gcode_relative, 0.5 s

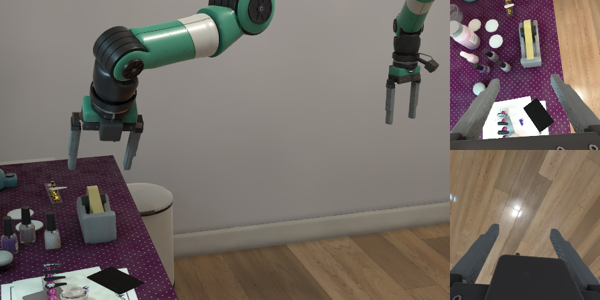R 294 -417 799, 1 -1 -100, 0 -100 1, 80. L 99 569 932, 53 -9 -84, -34 -93 -11, 80. Base. Camera -965 1096 1344, 76 -56 -32, -59 -80 0

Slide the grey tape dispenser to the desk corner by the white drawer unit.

T1 G91 G1 X0.0 Y0.1 Z-50.0
T2 G91 G1 X0.4 Y-0.2 Z-49.5
